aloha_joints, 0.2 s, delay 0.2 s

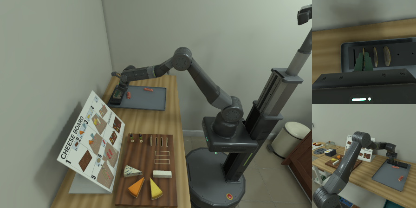R joints 12 57 50 6 42 -12, 809 -208 58, 52 -3 -86, -5 -100 1, 3. Torso joints 412. Base. Camera 516 774 782, 0 -78 -63, -100 -2 2
[0.208, 0.989, 0.876, 0.110, 0.740, -0.217, 0.03, 0.412, 0.000, 0.000, 0.000]

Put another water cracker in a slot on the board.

[0.208, 0.959, 0.853, 0.104, 0.793, -0.209, 0.05, 0.412, 0.000, 0.000, 0.000]
